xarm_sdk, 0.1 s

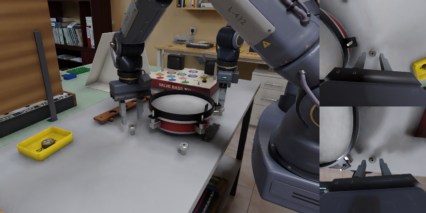R 323 -133 56, 1 -1 -100, 20 -98 1, 40. L 521 150 57, -1 0 -100, 52 85 0, 40. Base. Camera 142 644 369, 45 -80 -40, -87 -50 1
right.set_servo_cartesian([322.8, -132.9, 56.4, 179.6, -0.2, 11.4])
right.set_gripper_position(308)
left.set_servo_cartesian([520.8, 150.3, 56.6, 180.0, -0.4, 148.7])
left.set_gripper_position(312)
base.move(0.0, 0.0, 0.0)

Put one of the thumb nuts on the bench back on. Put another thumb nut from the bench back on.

right.set_servo_cartesian([322.3, -133.0, 54.8, 179.6, -0.2, 11.4])
left.set_servo_cartesian([520.3, 150.2, 54.8, 180.0, -0.5, 148.6])
